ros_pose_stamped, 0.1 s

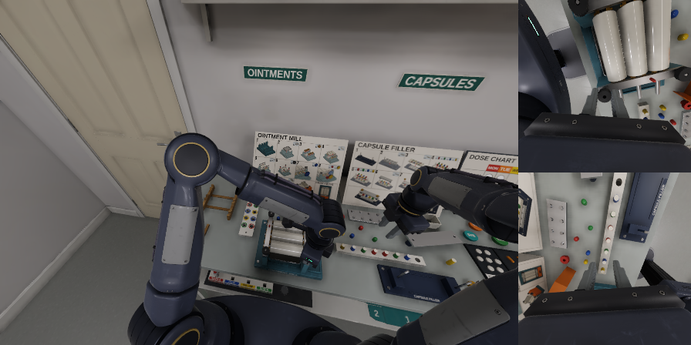R 412 -340 174, 0 0 -100, -97 -26 0, 31. L 300 -98 127, 0 0 -100, 94 -33 0, 24. Base. Camera 54 14 707, 71 13 -69, 18 -98 0
right_pose: {position: {x: 0.4123, y: -0.3401, z: 0.1742}, orientation: {x: -0.793, y: 0.609, z: 0.001, w: 0.002}}
right_gripper: {position: 0.0308}
left_pose: {position: {x: 0.2998, y: -0.0981, z: 0.1275}, orientation: {x: -0.817, y: -0.577, z: -0.002, w: 0.000}}
left_gripper: {position: 0.0238}
base: {forward: 0.0000, left: 0.0000, turn_left: 0.000}

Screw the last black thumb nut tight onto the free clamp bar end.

right_pose: {position: {x: 0.4125, y: -0.3404, z: 0.1739}, orientation: {x: -0.793, y: 0.609, z: 0.001, w: 0.002}}
left_pose: {position: {x: 0.2997, y: -0.0985, z: 0.1247}, orientation: {x: -0.817, y: -0.577, z: -0.001, w: -0.001}}
left_gripper: {position: 0.0000}
base: {forward: 0.0000, left: 0.0001, turn_left: 0.000}
